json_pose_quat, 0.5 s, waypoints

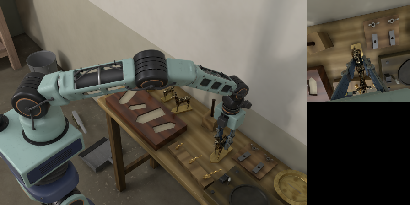R 546 -381 80, -1 0 -100, -3 -100 0, 28. Base. Camera -243 -759 1081, 52 50 -69, 69 -72 0
{"arm": {"position": [0.546, -0.381, 0.080], "rotation": [0.002, 1.000, -0.015, -0.003], "gripper": 0.028}, "base": [0.000, 0.000, 0.000]}

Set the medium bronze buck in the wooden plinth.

{"arm": {"position": [0.539, -0.326, 0.111], "gripper": 0.000}}
